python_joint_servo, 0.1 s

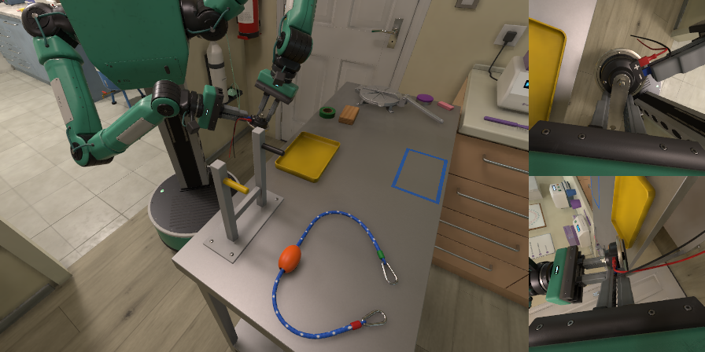R joints 41 -6 -56 101 -123 59 73, 436 300 136, -3 92 -38, -1 -38 -92, 4. L joints -17 133 -11 124 -30 39 -35, 418 367 116, 0 -40 -92, -56 -76 33, 20. Torso joints 655. Camera 1074 245 505, -71 13 -70, 20 98 -2
right.servo_j([0.712, -0.101, -0.981, 1.760, -2.140, 1.032, 1.273])
right.gripper.move(0.004)
left.servo_j([-0.292, 2.314, -0.194, 2.166, -0.522, 0.687, -0.603])
left.gripper.move(0.020)
torso.move(0.655)

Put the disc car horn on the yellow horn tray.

right.servo_j([0.710, -0.118, -0.992, 1.735, -2.142, 1.023, 1.265])
right.gripper.move(0.000)
left.servo_j([-0.286, 2.294, -0.179, 2.171, -0.515, 0.699, -0.624])
left.gripper.move(0.000)
